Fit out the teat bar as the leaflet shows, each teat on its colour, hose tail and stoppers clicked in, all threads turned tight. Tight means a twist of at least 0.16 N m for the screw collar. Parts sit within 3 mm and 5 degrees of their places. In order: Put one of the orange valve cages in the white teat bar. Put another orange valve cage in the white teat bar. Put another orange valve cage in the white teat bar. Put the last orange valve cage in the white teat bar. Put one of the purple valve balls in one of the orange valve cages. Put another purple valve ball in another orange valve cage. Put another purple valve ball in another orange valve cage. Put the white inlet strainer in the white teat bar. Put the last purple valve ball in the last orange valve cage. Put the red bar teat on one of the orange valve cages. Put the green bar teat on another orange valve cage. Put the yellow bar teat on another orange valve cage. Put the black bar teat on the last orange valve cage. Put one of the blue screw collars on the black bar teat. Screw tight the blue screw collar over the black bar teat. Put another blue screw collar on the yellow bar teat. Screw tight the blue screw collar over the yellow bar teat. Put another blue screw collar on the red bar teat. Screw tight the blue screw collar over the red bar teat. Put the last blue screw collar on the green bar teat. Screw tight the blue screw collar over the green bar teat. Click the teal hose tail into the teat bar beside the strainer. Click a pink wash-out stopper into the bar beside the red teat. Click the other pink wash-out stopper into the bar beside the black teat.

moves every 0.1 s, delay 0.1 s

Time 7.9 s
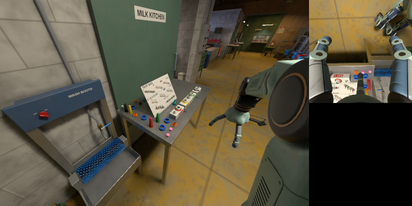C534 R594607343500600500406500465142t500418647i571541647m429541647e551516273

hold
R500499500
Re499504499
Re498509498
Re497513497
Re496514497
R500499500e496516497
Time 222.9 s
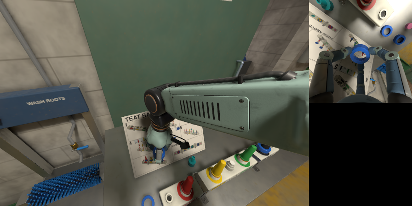C534 R507598311499600499415499448044t500469646i525515646m475515646e555511241

R549487513501478499500
R550488514500477499500
R548488515500478499500
R547489515500479499500
R543491513501481499500
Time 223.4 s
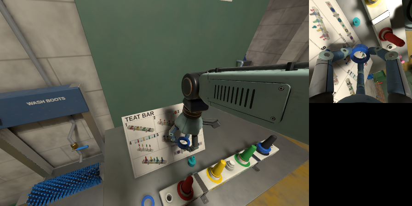C534 R533591319499600500443499418044t500469646i525515646m475515646e546511234

R534493511501485499500
R525495509501489499500
R515497506500493499500
R508499503
hold
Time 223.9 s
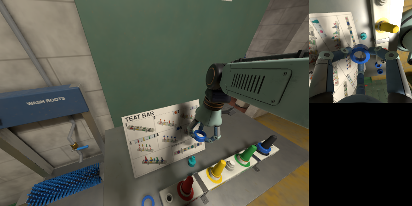C534 R548588323499600500463500407044t500469646i525515646m475515646e541511237

hold
hold
B496499500
B484496500
R501499498 B469493500
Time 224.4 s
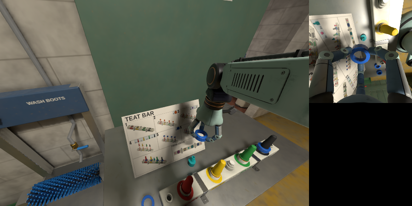C535 R548588323500600500463500407044t500469646i525515646m475515646e542511236

R503498496501500500500 B456490500
R502499497 B451488500
B453489500
B463492500
B479495500
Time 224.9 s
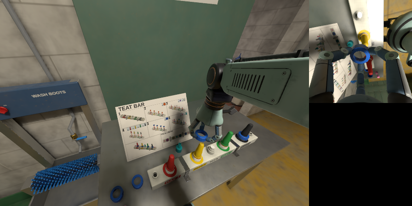C534 R548588324500600501463501407044t500469646i525515646m475515646e540512238

hold
hold
hold
hold
hold
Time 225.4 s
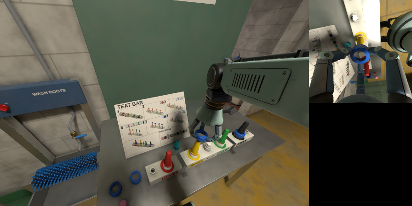C534 R548588323500600501463501407044t500469646i525515646m475515646e541511237

hold
hold
R499511500502500501500i476484487m526485487
R499524501504500503500
R499536501
R500542500
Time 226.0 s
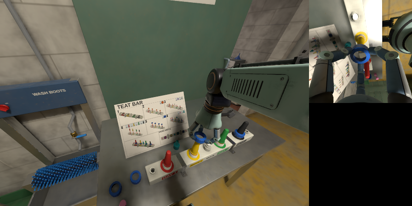C534 R548595324497600504463503407044t500469646i525514646m475516646e541511238

R500543500
R500539500
R500532500
R500524500
R500516500
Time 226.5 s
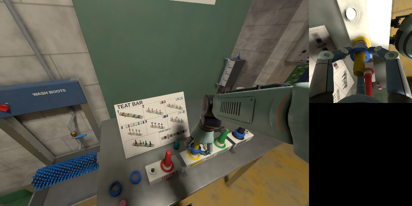C534 R548616324497600504463503407044t500469646i525514646m475516646e542511245

R500510500
R500505500
Ri474485486m524483487
hold
hold
Rt500511497i487492495m513491495
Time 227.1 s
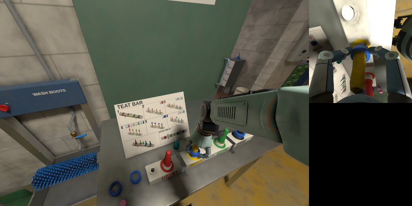C534 R548619324497600505463503407045t500469646i526515646m475516646e542511247

R500501501t500501500i500499500m501500500
R500501501497500498500t500498500i502501500m498501500
R501501501495500497500t500496500i503502500m497502500
Rt500494500i505503500m494502500
Ri505503500m493502500
Rt500498500i503502500m495501500
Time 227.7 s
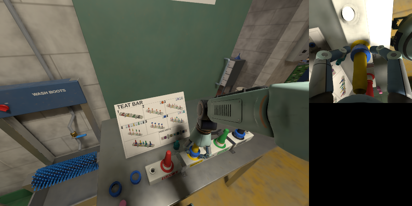C534 R548619324500600500463500407059t500462646i532519646m468520646e542511249

R500500501m498500500
R500500501500502500500t500504500i496498500m503497500
R500500500500513500500
R500500500500527500500t500504500i496498500m504498500
R500500500500543500500t500504500i496498500m504498500
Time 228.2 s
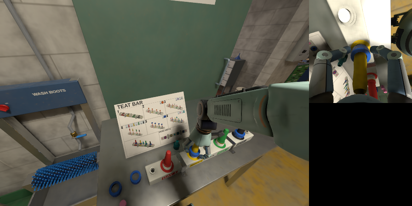C534 R548619324500600500438500422051t500467646i529517646m471517646e543511249

R499500500500554500500i496498500m504498500
R499500500500558500500t500504501i496497500m499500500
R500500500500559500500t500502500i495497499m503498499
R500500500500559500500t500511496i485492494m514491495
R500501500500560500500t500519492i476487488m524486489
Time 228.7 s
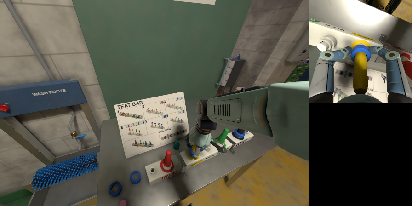C534 R548619324500600500400500507046t500469646i527515647m473516646e543511249

R500500500500560500500t500521491i473485486m526485487
R500500500501559500500m525485487
R500500501501560500500
R500499501500559500500
R500499501500559500500m524484488
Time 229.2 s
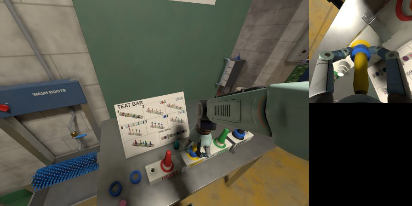C534 R548620324500600499462501593044t500470646i527514646m475516646e543512250

R500500500501560500500
R500499500501559500500
R501499501501561500500
R501500501501560500500i473487487m524483488
R501499500501558500500
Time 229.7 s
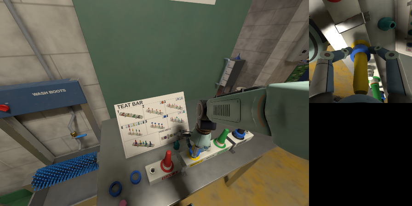C534 R548620324500600500567500574044t500470646i527514646m474516646e543511250

R501499500500559500500
R500500500500559500500
R500499500501560500500
R501499500501560499500
R501500500500560500500
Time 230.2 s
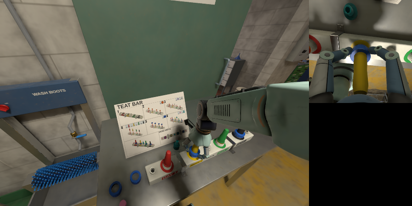C534 R548620324500600500593500463044t500470646i526514646m474515646e543511250

R500499500500560500500
R500499500500560500500
R500500500500558499500
R500499500500547499500
R500499500500534500500
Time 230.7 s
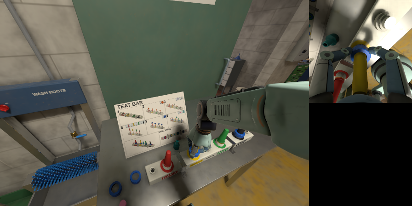C534 R548620324500600500526500403044t500470646i526515646m474515646e543512250

R500499500500517500500
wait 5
R500498500
hold
hold
R500498500500498500500t500510497i486493495m513491495
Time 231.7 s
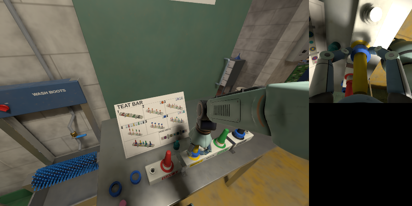C534 R548620324500600500511500401044t500470646i526515646m473515646e543512250

R500498500500496500500t500499500i499500500m501500500
R500499500500493500500t500498500i502501500m498501500
R499499500500487500500t500496500i503501500m497502500
R499499500500472500500t500496500i504501500m497502500
R500500500500457500500t500498500
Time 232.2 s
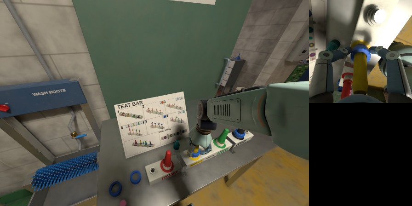C534 R548620324500600500528500404051t500466646i529517647m470517647e543511250

R500500500500447500500t500499500i503501500
R500500500500443500500t500499500m499501500
R500500500500442500500
R500500500500441500500
R500500500500441500500i500501500
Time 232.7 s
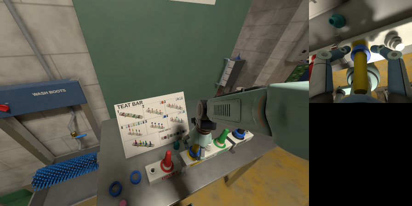C534 R548620324500600500596500473057t500464646i532518647m468518647e543511250

R500500500500440500500t500499501
R500500500500440500500
R500500500500440500500t500499500
R500500500500440499500
R500500500499440499500
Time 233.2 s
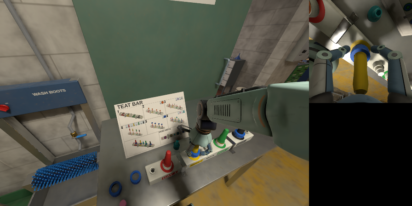C534 R548620324500600500566500575058t500463647i532519647m468518647e543511249

R500500500499441500500
R500500500499441500500
R500500500500440500500
R500500500500440500500
R500500500500440500500
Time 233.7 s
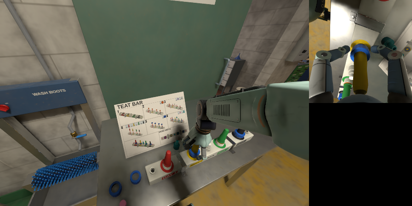C534 R548620324500600500463500593058t500463646i532519647m468518647e543511250

R500500500499440500500
R500500500499440500500
R500500500500440500500
R500500500500441500500
R500500500500441500500
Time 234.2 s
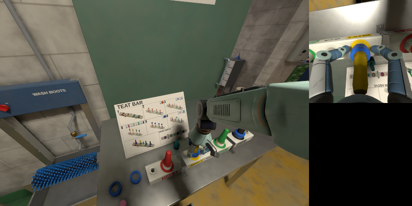C534 R548620324500600500400500495058t500463646i532519647m468518647e543511250

R500500500500442500500
R500500500500441500500
R500500500500441500500
R500500500500444500500
R500500500500463500500
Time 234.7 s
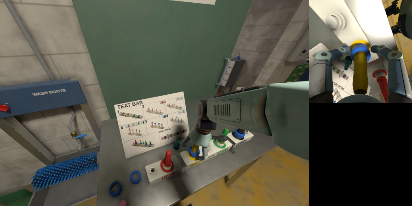C534 R548620324500600500449500414058t500463646i532519647m468518647e543511250

R500500500500482500500
hold
R500500500500499500500
hold
hold
hold
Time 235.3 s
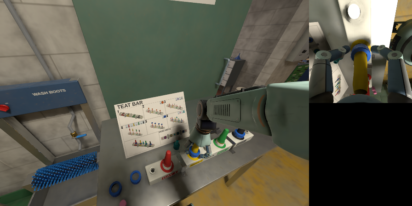C534 R548620324500600500472500404058t500463646i532519647m468518647e543511250

hold
R501501500
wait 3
R499500500500503500500t500505500i495497500m505497500
R500500500500508500500
R500500500500518500500t500505500i495497500m505497500
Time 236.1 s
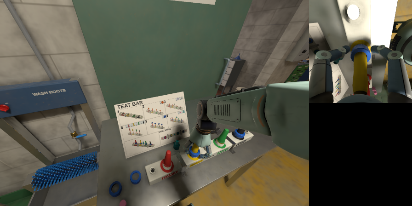C534 R548620324500600500467500406051t500466646i529517647m471516647e543512250

R500500500500530500500t500505500i495497500m502499500
R500500500500544500500t500505500i499500499m500500499
R500500500500555500500t500503499i493497498m506496498
R500501500500559500500t500511496i483491493m517490493
R499501500500560500500t500519492i473486487m526485488
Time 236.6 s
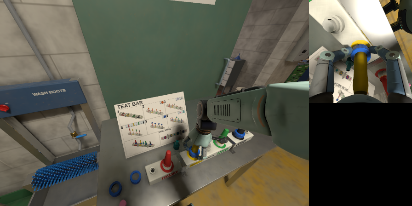C534 R548620324500600500413500452047t500469647i528515647m473516647e543512250

R500500500500559500500t500521491i471485485m528484486
R500500500500559500500m527485486
R500500500500560500500
R500500500500560500500i471486485
R499500500500559500500
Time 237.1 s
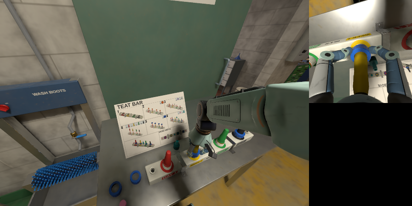C534 R548620324500600500425500566044t500470646i527514646m474515646e543512250

R499500500500560500500
R500499500500561500500
R500499500500560500500
R500500501501559500500
R500500501501560500500
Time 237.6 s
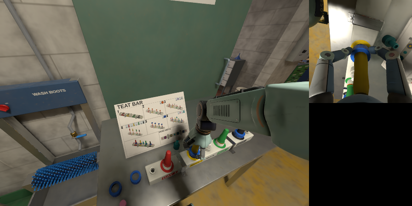C534 R548620324500600500526500597044t500470646i527514646m474515646e543512250

R500499501500559500500
R500499501500560500500
R500500501501559500500i471487486
R500500500501560500500
R500499501501559500500
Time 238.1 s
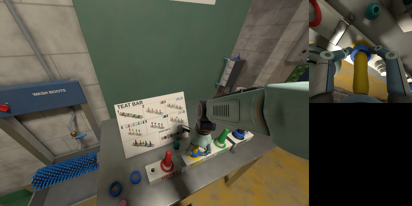C534 R548621324500600500598500520044t500471646i527514646m474515646e543512250

R500499501500560500500
R500500500500559500500
R500500500501559500500
R500499500501560500500
R500499500500558500500
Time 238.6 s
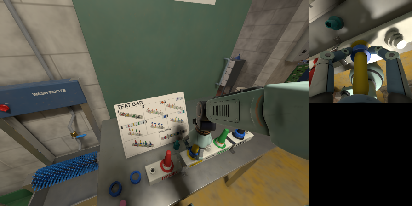C534 R548621324500600500561500420044t500471646i527515646m474515646e543512250

R500500500500548500500
R500499500500536500500
R500499500500520500500
hold
hold
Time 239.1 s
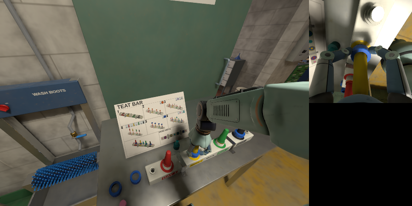C534 R548621324499600500510500401044t500471646i527515646m474515646e543512251

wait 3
Rm528486486
R500498500
hold
hold
R500499500501498499500t500510496i484493494m515493494
R500499500501496499500t500499500i499500500m501500500
R500498500500493500500t500498500i502501500m498501500
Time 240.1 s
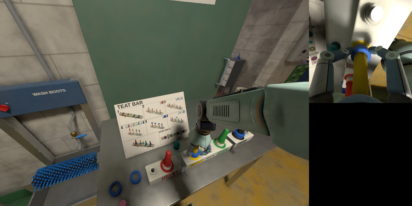C534 R548621324500600500513500401046t500470646i527515647m473515646e543512250

R500499500500487500500t500496500i503502500m497502500
R500500500500472500500t500495500i505502500m496503500
R500500499500456500500t500495501i504502500m496503500
R500500500499446500500i502501500m498502500
R500500500499443500500t500499500
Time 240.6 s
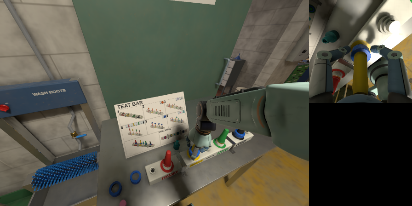C534 R548620324500600500568500426058t500463647i532518647m468519647e543512250

R500500500500441500500
R500500500500440500500
R500500500500441500500
R500500500500441500500
R500500500499441500500
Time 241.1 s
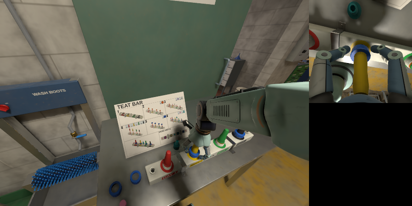C534 R548620324500600500592500539058t500463646i532518647m468519647e543511250

R500500500499441500500
R500500500500442500500
R500500500500441500500
R500500500500439500500
R500500500499440500500
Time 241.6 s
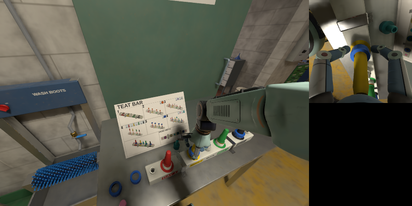C534 R548620324500600500517500599058t500463646i532518647m468519647e543512250

R500500500499441500500
R500500500500441500500
R500500500500440500500
R500500500500441500500
R500500500500440500500
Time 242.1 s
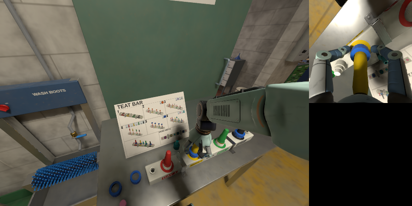C534 R548620324500600500420500560058t500463646i532518647m468519647e543512250

R500500500500440499500
R500500500500440499500
R500500500499440500500
R500500500499440500500
R500500500500442500500
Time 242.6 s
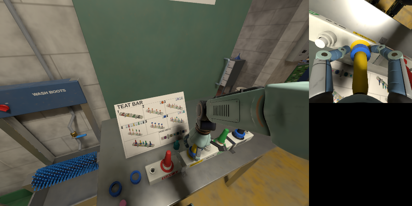C534 R548620324500600500411500454058t500463646i532518647m468519647e543512250

R500500500500440500500
R500500500500444500500
R500500500500462500500
R500500500500483500500
hold
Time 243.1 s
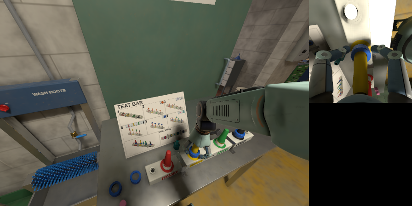C534 R548620324500600500472500404058t500463646i532518647m468519647e543512250

R500500500500499500500
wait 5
R500501500
hold
hold
hold
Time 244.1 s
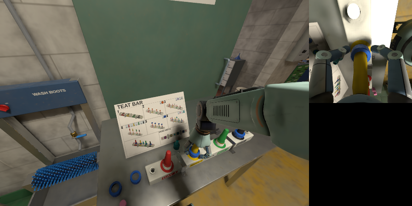C534 R548621324500600500472500404058t500463646i532518647m468519647e543512250

R500500500500503500500t500504500i495498500m504497500
R501500500500508500500
R501500500500518500500t500504500i495497500m504497500
R500500500500531500500t500504500i495497500m504497500
R499500500500544500500t500504500i498499500m500499500
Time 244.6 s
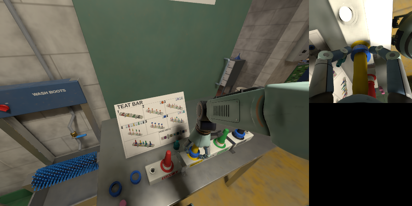C534 R548621324500600500448500415048t500468646i528516647m472517647e543512250

R500500500500554500500t500499500m501499499
R500500500501559500500t500507497i487494495m511493496
R500500500501559500500t500516494i477488490m521488491
R500500500500559500500t500522491i471485484m527484486
R500500501500560500500i472485485
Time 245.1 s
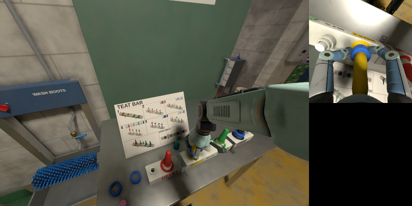C534 R548621324500600500401500515044t500470646i527514646m474515646e543512250

R500500501500560500500t500520492
R500500500501560500500m526485487
R500500500501559500500i471487486
R500500501500560500500
R500500501500560501500
